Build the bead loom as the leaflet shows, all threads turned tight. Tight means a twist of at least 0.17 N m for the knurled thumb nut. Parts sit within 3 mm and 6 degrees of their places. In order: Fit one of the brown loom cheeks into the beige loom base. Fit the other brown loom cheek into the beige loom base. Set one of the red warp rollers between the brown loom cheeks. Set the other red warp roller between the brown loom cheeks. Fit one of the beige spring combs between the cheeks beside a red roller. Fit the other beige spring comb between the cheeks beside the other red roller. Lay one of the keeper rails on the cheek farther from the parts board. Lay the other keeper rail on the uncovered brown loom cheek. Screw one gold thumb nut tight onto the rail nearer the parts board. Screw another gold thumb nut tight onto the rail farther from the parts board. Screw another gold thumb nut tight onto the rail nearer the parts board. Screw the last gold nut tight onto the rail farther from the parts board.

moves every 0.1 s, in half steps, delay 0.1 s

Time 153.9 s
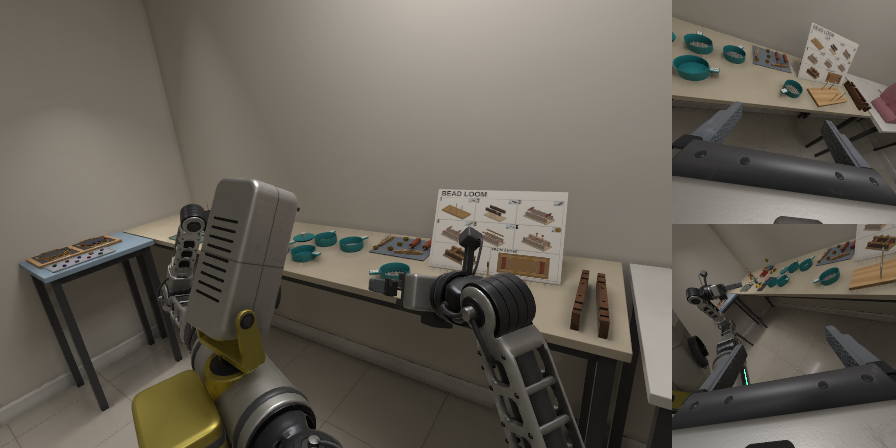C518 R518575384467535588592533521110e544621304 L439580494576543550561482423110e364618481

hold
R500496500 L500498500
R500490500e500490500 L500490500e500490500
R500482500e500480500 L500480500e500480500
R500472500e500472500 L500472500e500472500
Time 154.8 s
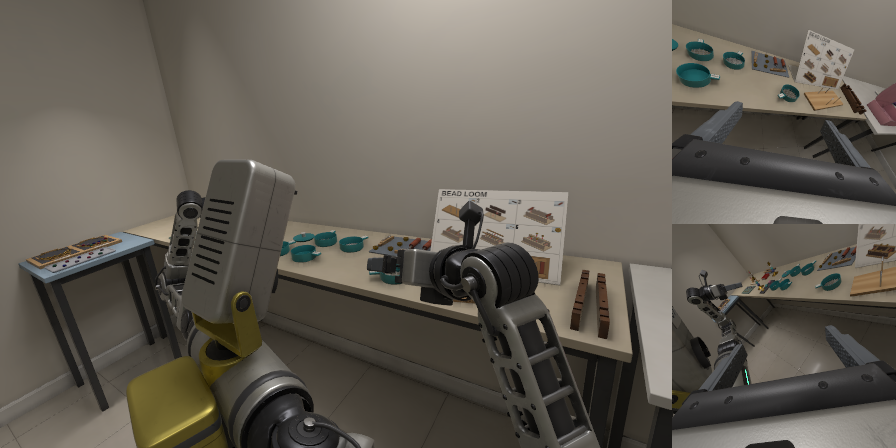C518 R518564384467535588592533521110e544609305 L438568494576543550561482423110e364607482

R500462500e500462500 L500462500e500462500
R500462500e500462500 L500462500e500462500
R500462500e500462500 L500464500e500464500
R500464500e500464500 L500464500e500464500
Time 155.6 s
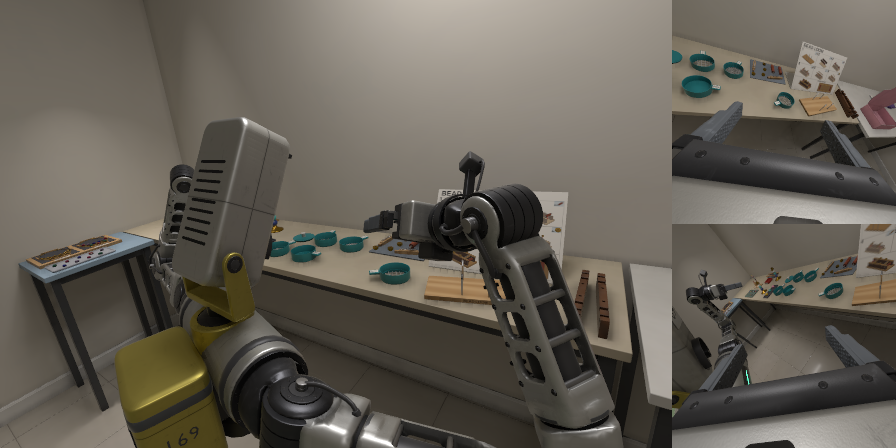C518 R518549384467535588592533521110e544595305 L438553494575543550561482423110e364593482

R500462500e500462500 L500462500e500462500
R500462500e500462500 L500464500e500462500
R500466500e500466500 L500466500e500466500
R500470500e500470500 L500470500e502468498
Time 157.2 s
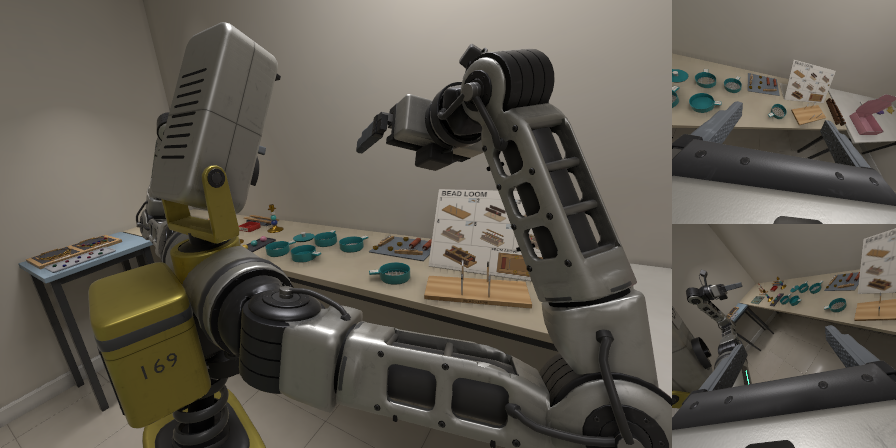C518 R518517384467535588592533521110e544564305 L438522494576543550561482423110e364561482

R500482500e497480493 L500482500e496482497
hold
hold
R500498500
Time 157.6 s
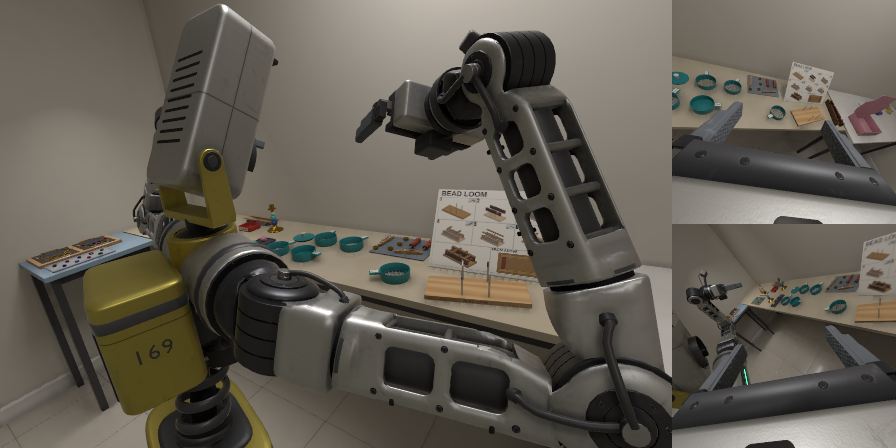C518 R518515384467535588592533521110e544560304 L438519494576543550561482423110e364557481

B504500500
B511500501
B521500502
B531500503
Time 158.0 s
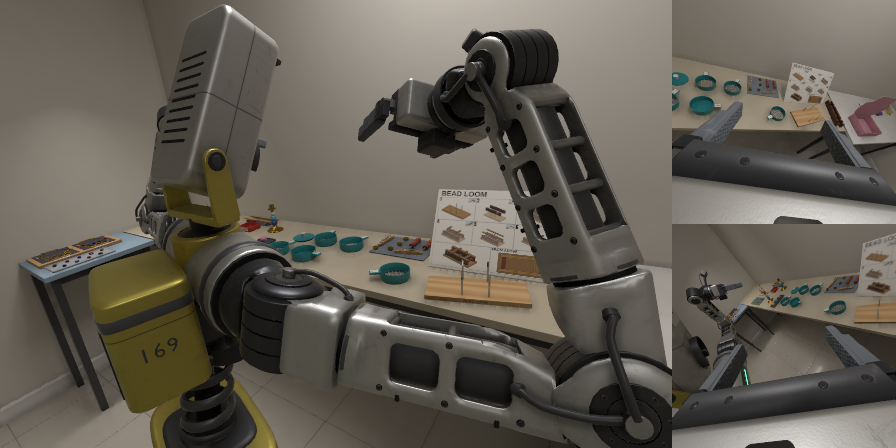C518 R521514387467535588592533521110e548559307 L441518496575543550561482423110e367557484

B540500504
B547500504
B554500505
B559500505
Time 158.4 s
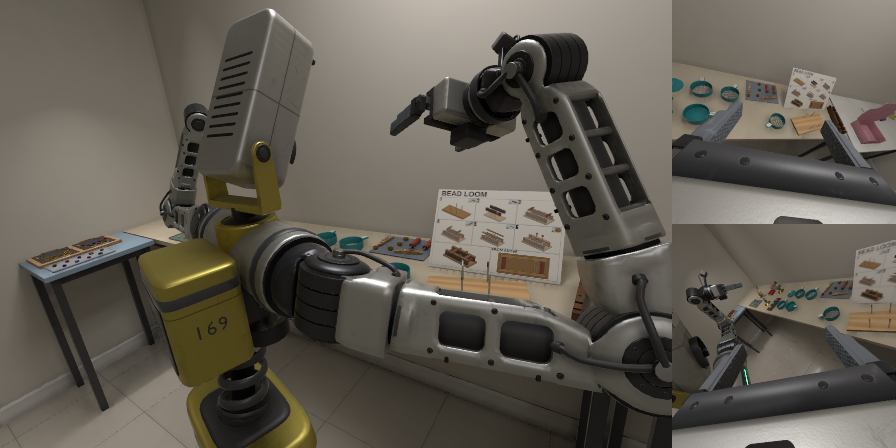C518 R537514400466535587592533522110e565559320 L456518508575543551562482424110e382557495

B564501506
B567501506
B568500506
B568500506
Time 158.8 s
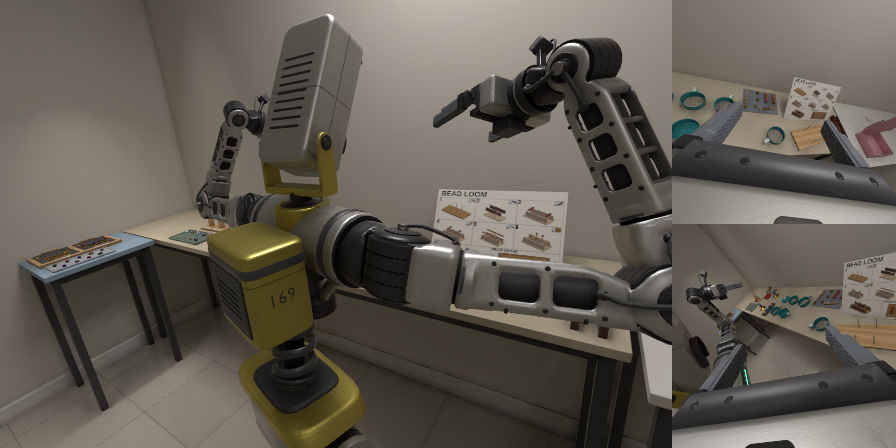C518 R557514417465535587591533524110e582559335 L474518524574543552563482425110e397557507

B568500506
B566501506
B562501506
B556500505
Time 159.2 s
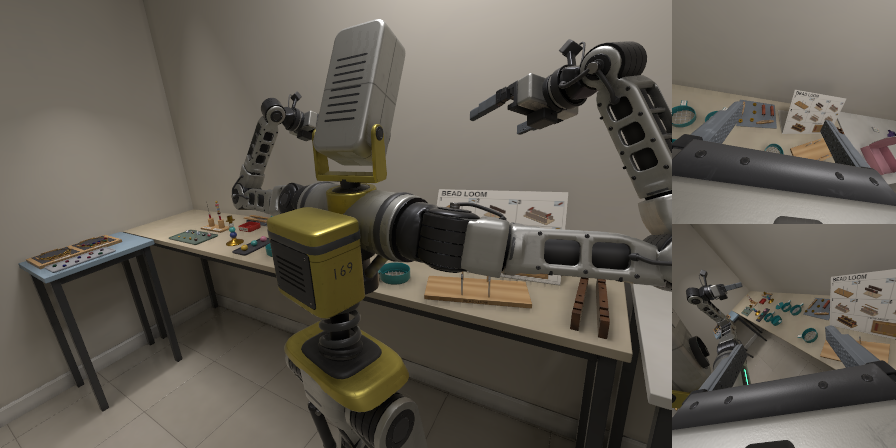C518 R583514439463535586591533526110e612559360 L497519544573543554565482426110e423557528

B550500504
B543500504
B536500503
B527500502
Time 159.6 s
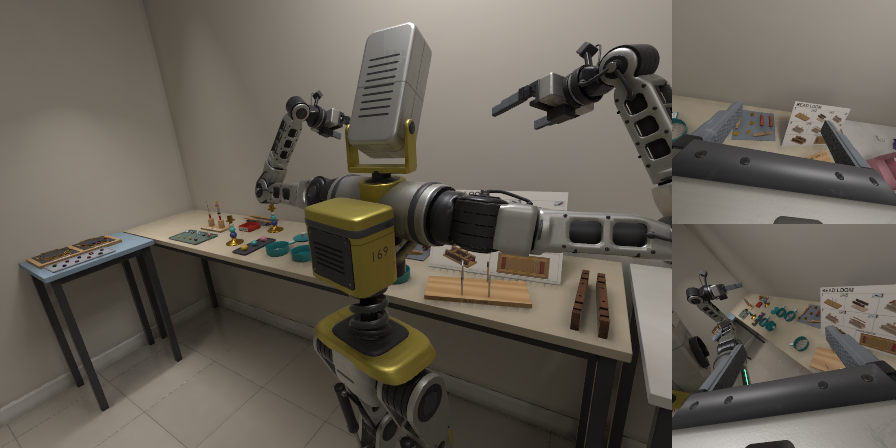C518 R598514452462535585590533527110e628559374 L511519556572543554566482427110e437557539

B517500502
B507500501
L496498497
hold
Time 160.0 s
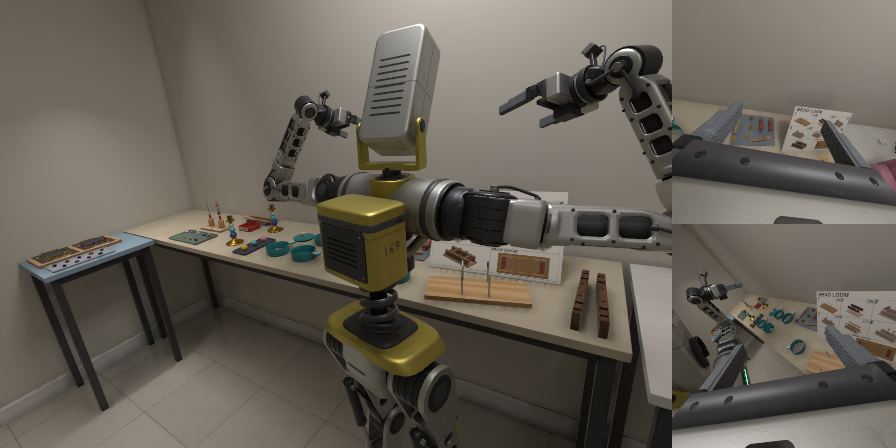C518 R601514455461535585590533527110e632559377 L514519559572543555566482427110e440557542

hold
hold
hold
hold
R510520500496504499460
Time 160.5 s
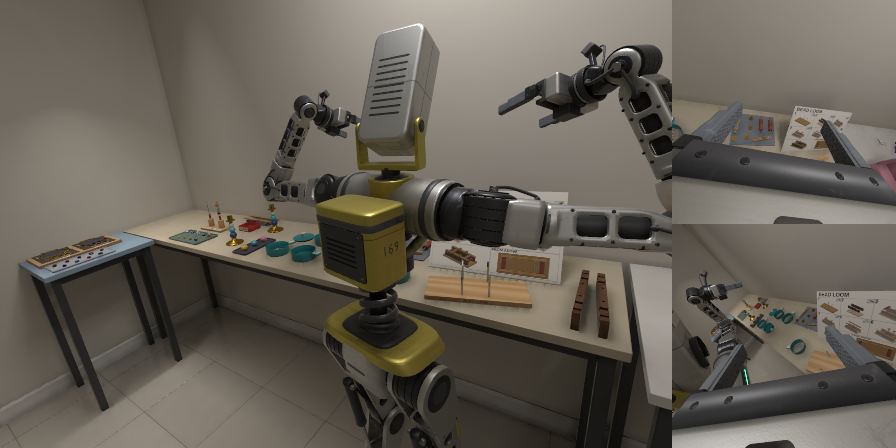C518 R601514455462535585590533527110e632559377 L514518559572543555566482427110e440557542

R524546501495508497460
R540574502491514494460
R553596503487518493464
R559606502485520495500
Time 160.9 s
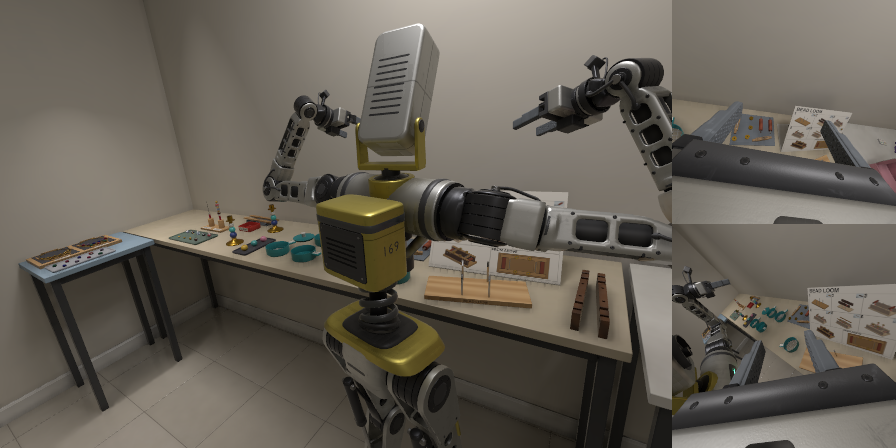C518 R607526456469541586593532518036e627566368 L514518559572543555566482427110e440557542

R559608502483520492500e465534452
R559608502483520492500e470536469
R557608501483520492500
R557606501485522493500
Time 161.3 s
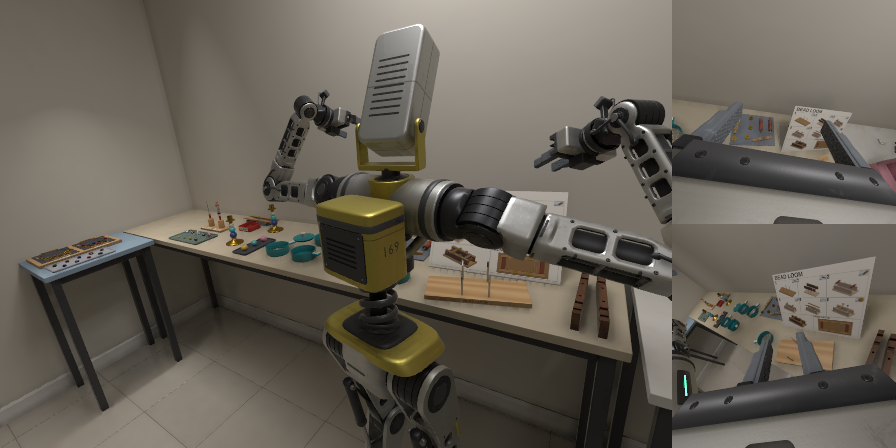C518 R620550456484552584596528500034e620574359 L514518559572543555566482427110e440557542

R557606501485522493500
R559608500483520494500
R559608500483520494500
R557606499485520493500
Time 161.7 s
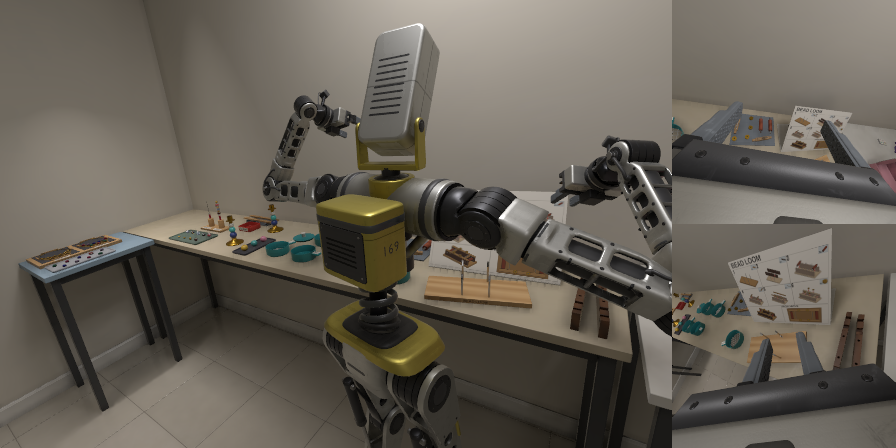C518 R633573457500562579596522483034e614581356 L514518559572543555566482427110e440557542

R557606499485520493500
R557604499485522493500
R557604499483522492500
R557604499483520492500e494532517
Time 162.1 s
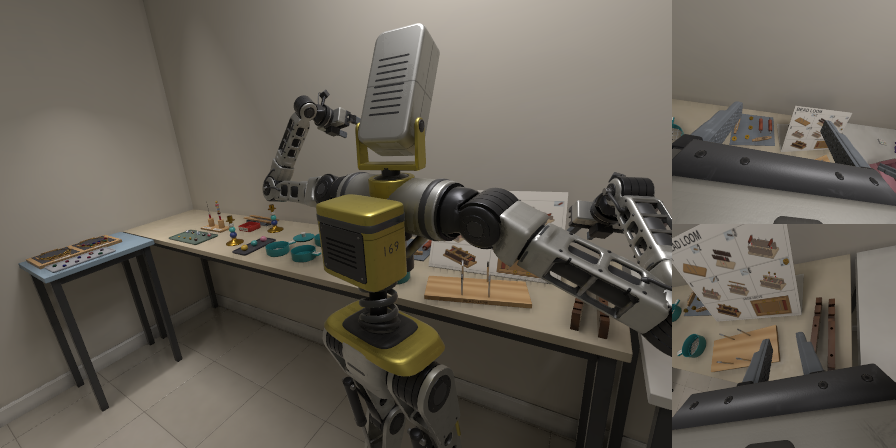C518 R644593457513568572594516468034e612584356 L514518559572543555566482427110e440557542

R560604498485520493500
R558604498485522493500
R553600499485520493500
R543580499489516494500
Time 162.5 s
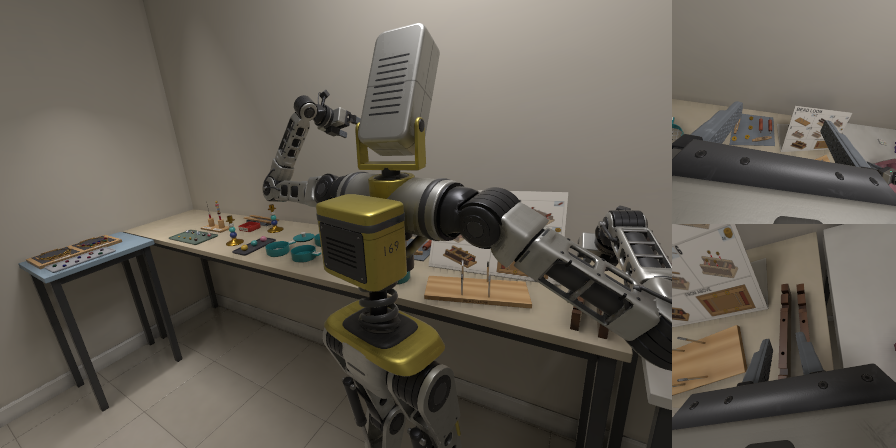C518 R658619456528576559587505451034e610594362 L514518559572543555566482427110e440557542

R531554500493512494500
R515528499
R504508499498502500500
hold
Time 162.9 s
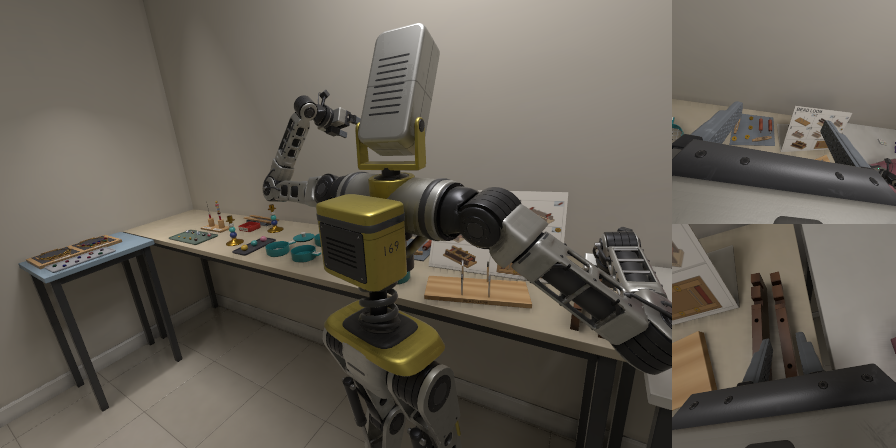C518 R663629456535578553584500445034e610597365 L514518559572543555566482427110e440557542

hold
R506516511500502500500
R510532520
R509542516500502500500
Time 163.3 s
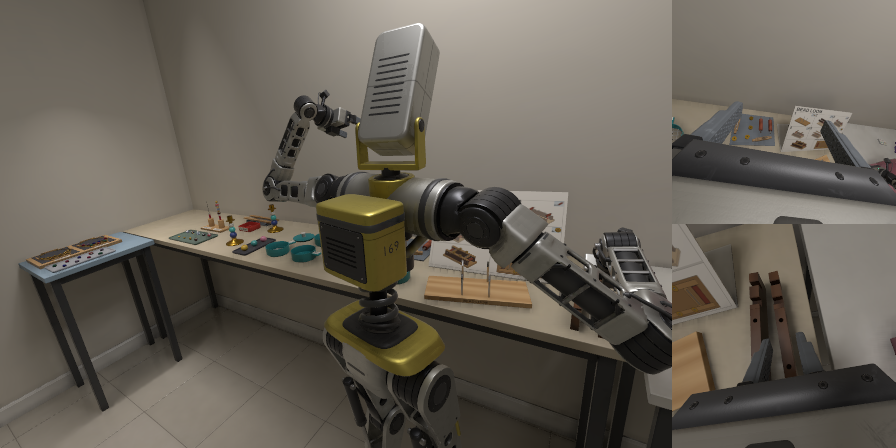C518 R664632458535578552583500445034e610599368 L514518559572543555566482427110e440557542

R505544507
R502534502
R500522500
R500510500
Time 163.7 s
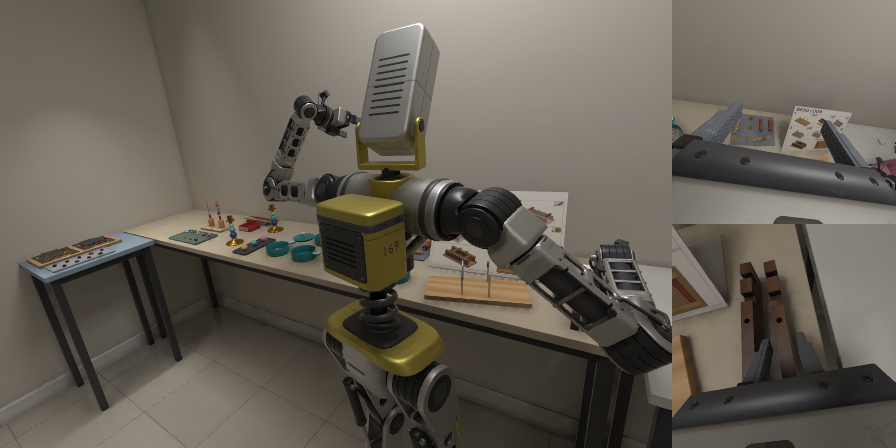C518 R665639459535578552583500444034e608601369 L514518559572543555566482427110e440557542

hold
R500500500
R500500500500500500466
hold
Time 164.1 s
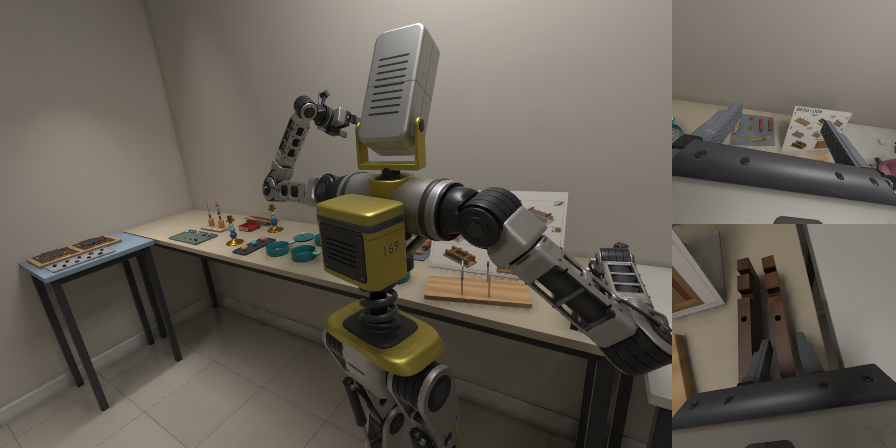C518 R665640459535578552583500444034e608602369 L514518559572543555566482427110e440557542

hold
hold
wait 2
R500478500
R500452500
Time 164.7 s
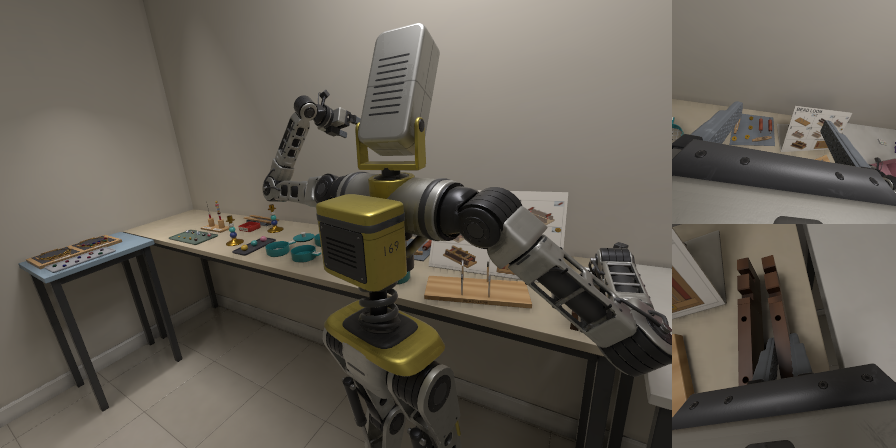C518 R665640459535578552583500444018e608602369 L514518559572543555566482427110e440557542

R495422503500496500500
R488406508500488500500
R474398519500472500500
R459402530500458500500
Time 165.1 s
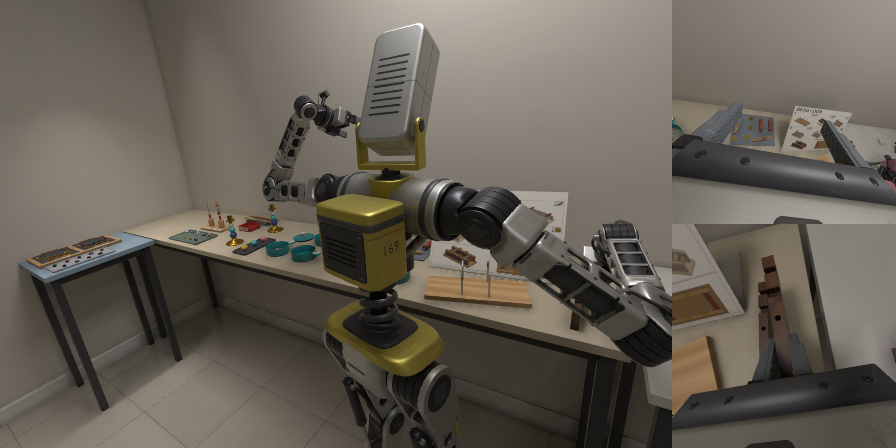C518 R662620461529578555588500453018e614595369 L514518559572543555566482427110e440557542

R450406535502448500500
R446408536502444500500e532480533
R443414537500444500500
R438424542500444500500
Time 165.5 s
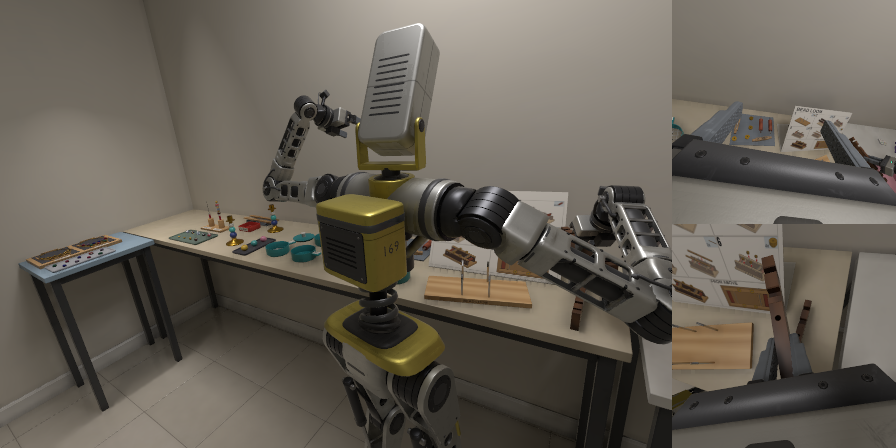C518 R650600469505578562600500491018e621589375 L514518559572543555566482427110e440557542

R424450550500444500500
R413476558502444500500
R408492561502444500500
R406498560500444500500
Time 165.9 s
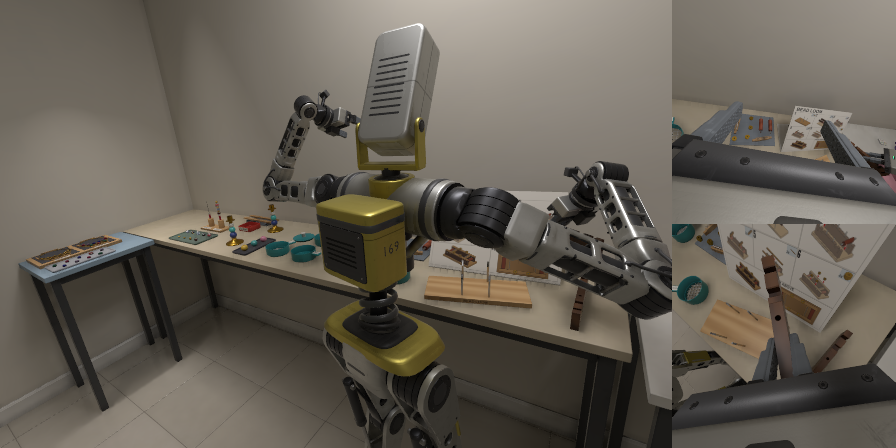C518 R635593479482578560596500528018e625588386 L514518559572543555566482427110e440557542

R406504560500446500500
R409512557500446500500
R416526552500444502500
R423542546500444500500e483520574
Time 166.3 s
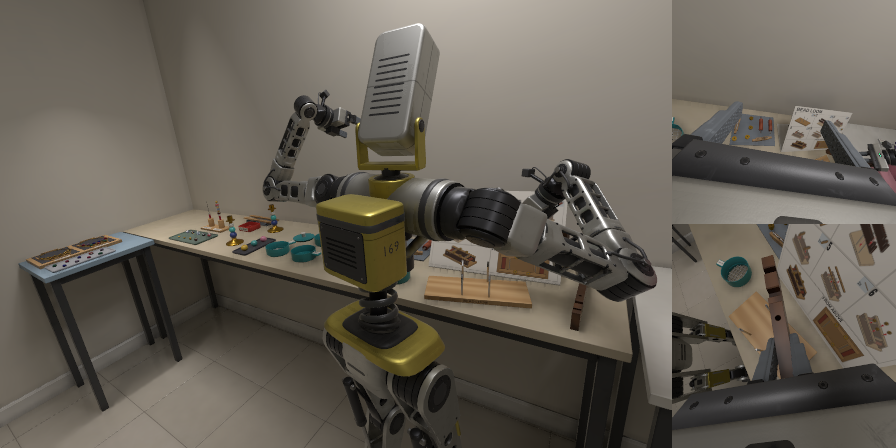C518 R612596493457578545572500569018e626590407 L514518559572543555566482427110e440557542

R430562541502446500500
R438572534502448500500
R454564525500456500500
R468546518500470500500
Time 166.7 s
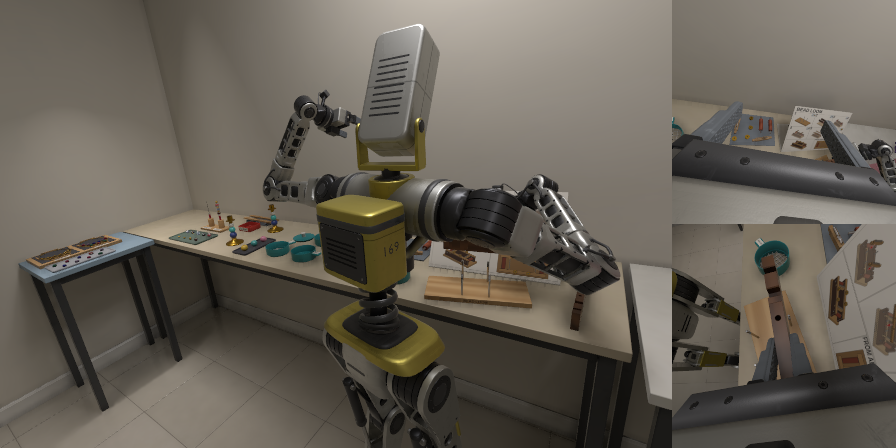C518 R599610500442578525540500591018e621594420 L514518559572543555566482427110e440557542

R484522509500484500500
R495506503
hold
hold
R492500517500502498500
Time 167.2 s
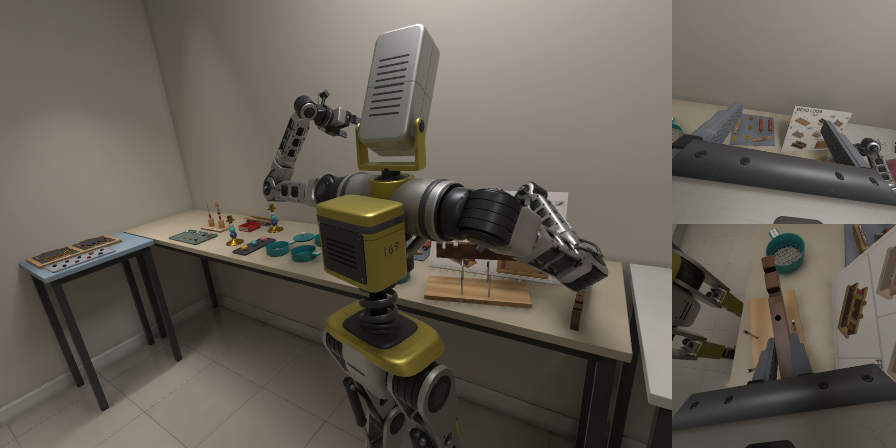C518 R597613502441578521534500594018e620595423 L514518559572543555566482427110e440557542

R487504532
R488512530500502500500
R493518515
R497516505
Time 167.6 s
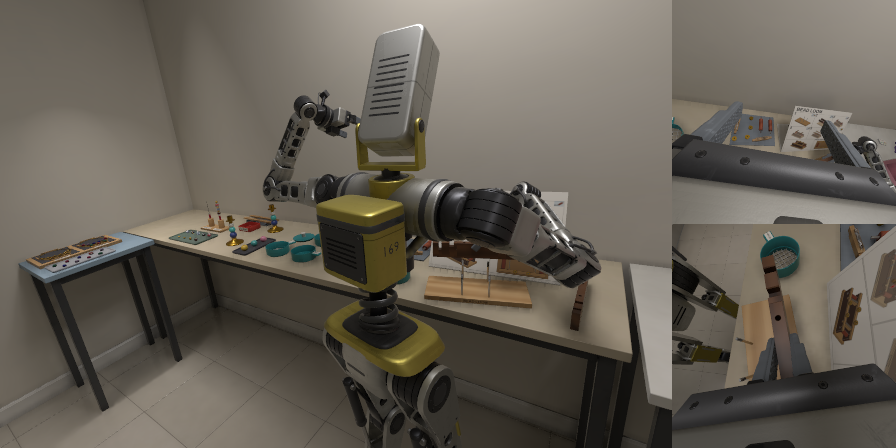C518 R594615507441578522535500594018e618595427 L514518559572543555566482427110e440557542

R500508502
hold
hold
hold
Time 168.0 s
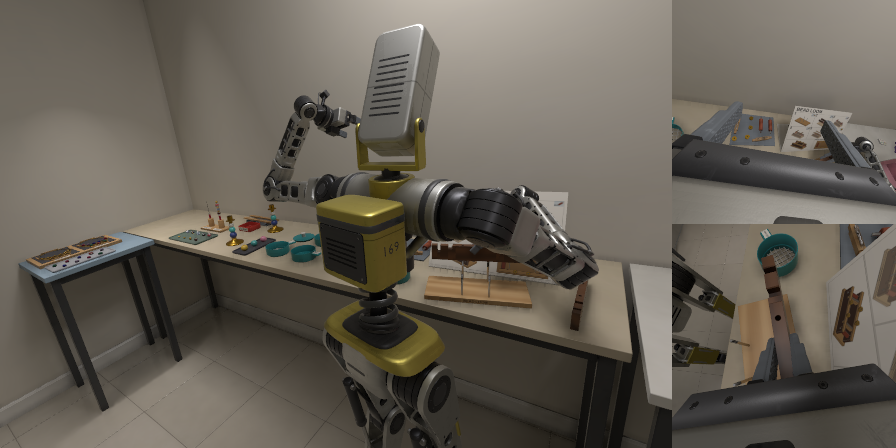C518 R594617507441578522535500594018e618595427 L514518559572543555566482427110e440557542

hold
R500502500
R500506500
R500512500498500498500
R500516500496500497500
R498516502496500499500
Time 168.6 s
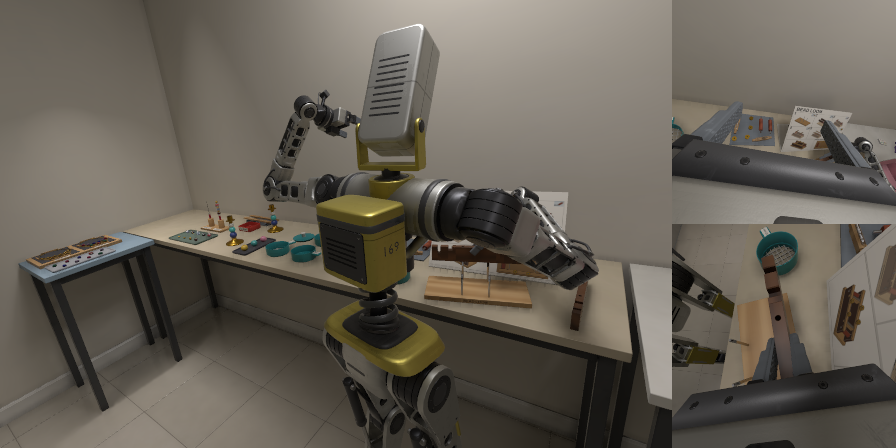C518 R594619507442579521535500594018e617596427 L514518559572543555566482427110e440557542

R498518502496500499500
R500518500
R502516500
R502510500
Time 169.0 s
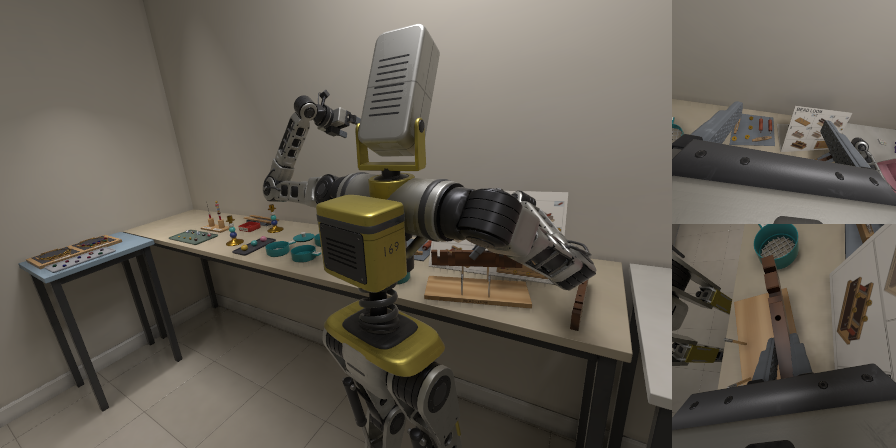C518 R594622507443580519535502594018e617596427 L514518559572543555566482427110e440557542

hold
hold
hold
R500514498502500500500
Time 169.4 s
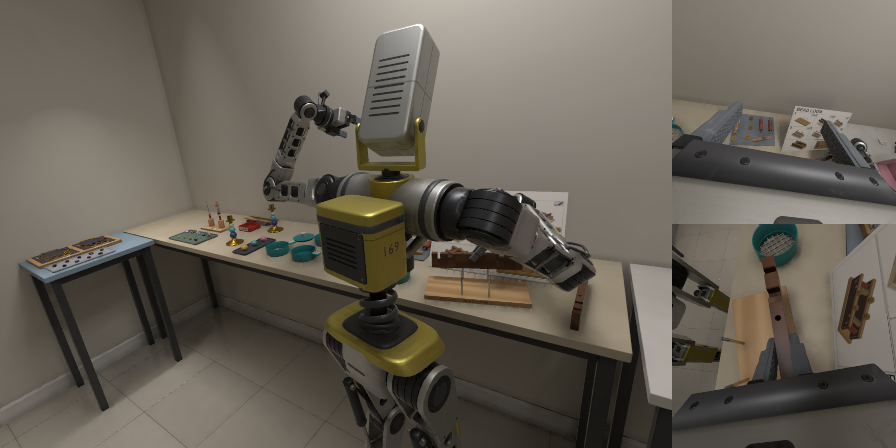C518 R594624508443580520535502594018e617597427 L514518559572543555566482427110e440557542

R500532498506500501500
R500544498
R500546498504500503500
R500540500
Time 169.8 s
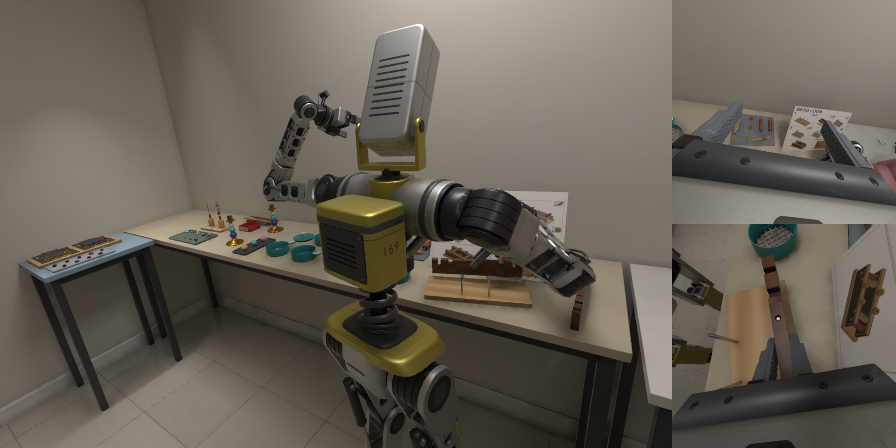C518 R594632507442578522535500594018e615600425 L514518559572543555566482427110e440557542

R500528500
R500514500
hold
hold
